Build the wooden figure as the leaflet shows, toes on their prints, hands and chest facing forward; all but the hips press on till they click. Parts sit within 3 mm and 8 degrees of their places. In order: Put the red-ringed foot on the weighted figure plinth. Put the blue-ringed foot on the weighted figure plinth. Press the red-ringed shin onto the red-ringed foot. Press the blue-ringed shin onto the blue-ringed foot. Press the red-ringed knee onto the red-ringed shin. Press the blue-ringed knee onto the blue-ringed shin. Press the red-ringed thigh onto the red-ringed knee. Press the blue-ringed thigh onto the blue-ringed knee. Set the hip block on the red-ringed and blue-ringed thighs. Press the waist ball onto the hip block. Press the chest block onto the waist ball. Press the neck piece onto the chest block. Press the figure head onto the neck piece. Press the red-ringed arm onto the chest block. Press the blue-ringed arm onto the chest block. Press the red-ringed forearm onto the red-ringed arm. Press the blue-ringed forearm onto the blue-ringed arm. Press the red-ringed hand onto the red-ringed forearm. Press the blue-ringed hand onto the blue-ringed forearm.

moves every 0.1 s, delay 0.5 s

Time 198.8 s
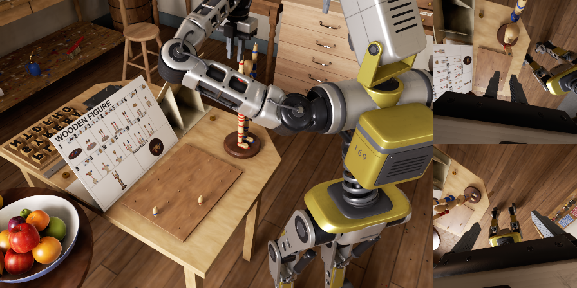C544 R598615519500600500596500527110e661575486 L513644484500600501584500446023e475614424

L488545475500501500500
L488545475
L488545475e512525463
L488545475e514524463
L489545476500501500500e516520465
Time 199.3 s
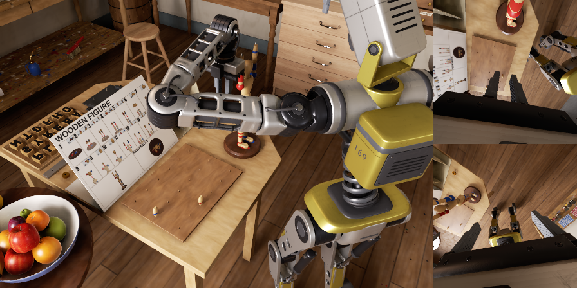C544 R598615519500600500596500527110e661575486 L505668468500600500583500445023e472632404

L488546475
L488545476
L488545475
L488545475500501501500
L488545476e508489484
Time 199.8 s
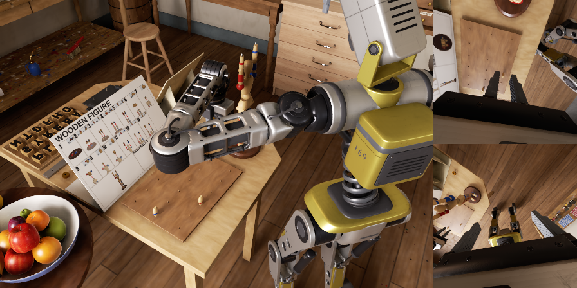C544 R598615519500600500596500527110e661575486 L498693454501600500583499444023e478645384

L488543477e500479495
L489540478e495479504
L493531485e492484509
L496521493501501500500e492491512
L499511498e495496508
